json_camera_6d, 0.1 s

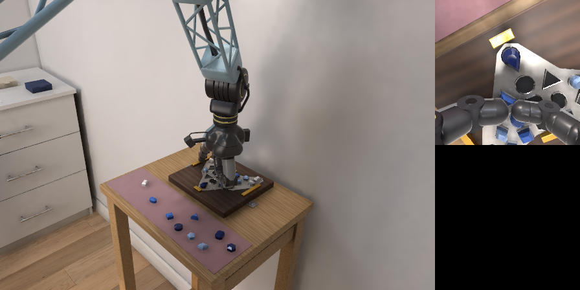R 14 100 944, -3 87 49, -26 -48 84, 2, tips 0 -11 153, 30 119 161, 0 14 157, -30 120 161. Camera 1449, 3 -88 -48
{"arm": {"position": [0.014, 0.100, 0.944], "rotation": [-0.965, 0.102, -0.241, -0.260, -0.477, 0.839], "gripper": 0.002, "thumb": [0.000, -0.011, 0.153], "index": [0.030, 0.119, 0.161], "middle": [0.000, 0.014, 0.157], "ring": [-0.030, 0.120, 0.161]}}

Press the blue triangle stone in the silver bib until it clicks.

{"arm": {"position": [0.013, 0.104, 0.946], "rotation": [-0.965, 0.101, -0.241, -0.259, -0.470, 0.844], "gripper": 0.003, "thumb": [0.000, -0.013, 0.158], "index": [0.030, 0.116, 0.164], "middle": [0.000, 0.013, 0.160], "ring": [-0.030, 0.119, 0.161]}}
